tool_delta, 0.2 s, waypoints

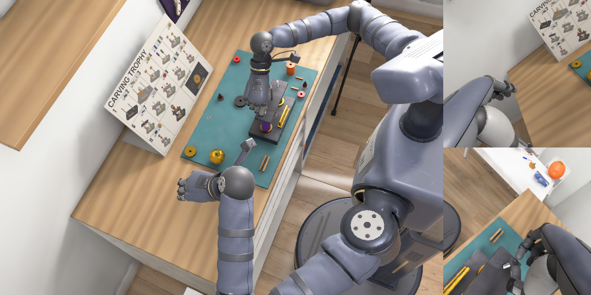R -17 1146 720, 0 100 0, -24 0 -97, 3, tips 17 33 107, 19 58 108, 7 44 67, -10 42 60, -21 40 54. L -160 952 362, 0 100 0, 91 0 -42, 96, tips 15 12 123, 21 -106 124, 4 -106 125, -13 -107 122, -28 -104 102. Base. Camera 2114, -12 88 45, 99 13 0

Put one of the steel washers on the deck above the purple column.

R499500503500500500497t500502499i501497498m500500499r500500500l500500500 L500500500 B500500500
